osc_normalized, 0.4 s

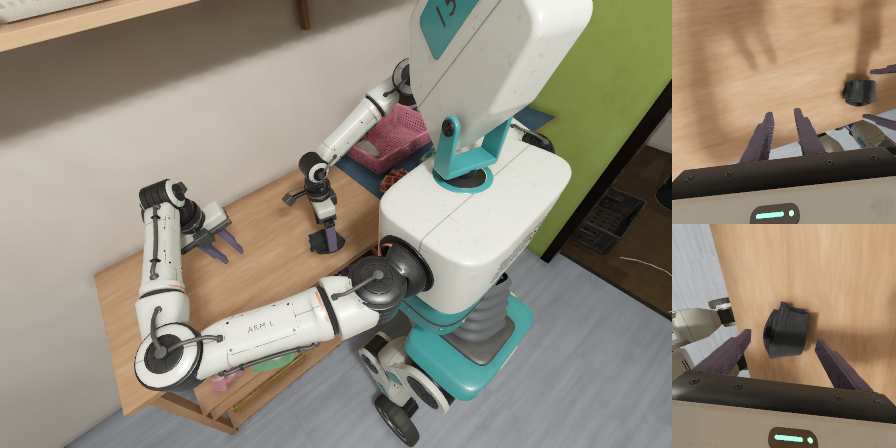R 394 100 55, 0 0 -100, 94 -34 0, 112. L 453 364 151, 5 -22 -97, -17 -96 21, 35. Base. Camera -118 419 773, 54 -38 -75, -66 -75 -9

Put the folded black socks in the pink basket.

[-0.002, 0.002, -0.249, -0.003, 0.004, -0.001, -0.74, 0.000, 0.000, 0.000, 0.000, 0.000, 0.000, 0.45, 0.000, 0.000, 0.000]
